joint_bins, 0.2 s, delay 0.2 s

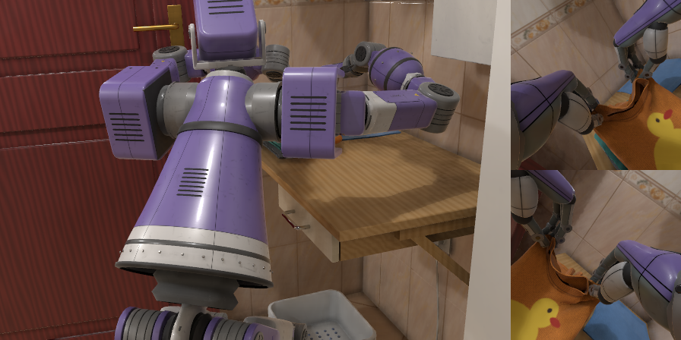R joints 114 51 -62 95 95 -49 -12, 636 -119 946, 25 31 -91, 59 70 40, 0, tips 16 43 122, 20 58 126, 3 57 125, -12 51 122. L joints 136 17 -88 113 39 -104 96, 569 -24 954, 41 6 -91, -90 -14 -42, 0, tips 17 -44 121, 21 -59 125, 4 -56 124, -13 -53 122. Torso joints 257. Base. Camera -925 -355 1268, 91 27 -33, 27 -96 -5

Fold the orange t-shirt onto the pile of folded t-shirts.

131 116 125 116 121 127 131 1 128 128 128 128 128 128 128 128 128 128 128 128 125 134 127 124 125 136 123 0 128 128 128 128 128 128 128 128 128 128 128 128 128 128 128 128
